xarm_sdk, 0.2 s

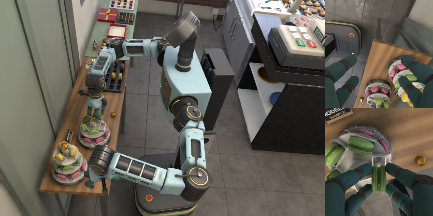R 431 -46 145, 0 0 -100, -49 -87 0, 17, tips 19 -16 131, 19 17 131, -19 17 131, -19 -17 132. L 411 374 241, 2 -21 -98, 99 11 0, 63, tips 19 40 131, 19 -40 131, -19 -40 131, -19 40 131. Base. Camera 378 896 1203, -19 -66 -73, -98 16 11
right.set_servo_cartesian([430.6, -45.7, 144.6, 179.9, -0.1, -29.1])
right.set_gripper_position(128)
right.move_thumb(18.5, -16.5, 130.8)
right.move_index(18.6, 16.6, 130.9)
right.move_middle(-18.6, 16.8, 131.3)
right.move_ring(-18.6, -16.6, 131.6)
left.set_servo_cartesian([411.2, 373.7, 240.9, 179.9, 11.9, 96.5])
left.set_gripper_position(483)
left.move_thumb(18.5, 39.8, 131.0)
left.move_index(18.6, -39.8, 131.5)
left.move_middle(-18.6, -39.8, 131.5)
left.move_ring(-18.6, 39.6, 131.3)
base.move(0.0, 0.0, 0.0)

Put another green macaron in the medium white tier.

right.set_servo_cartesian([433.4, -46.9, 132.2, 179.8, -0.1, -29.1])
right.set_gripper_position(15)
right.move_thumb(18.4, -13.8, 130.3)
right.move_index(18.6, 13.0, 129.9)
right.move_middle(-18.6, 11.5, 129.8)
right.move_ring(-18.6, -11.1, 130.0)
left.move_thumb(18.5, 39.7, 131.4)
left.move_index(18.6, -40.2, 131.5)
left.move_middle(-18.6, -40.2, 131.5)
left.move_ring(-18.6, 40.0, 131.4)
base.move(0.0, 0.1, 0.0)
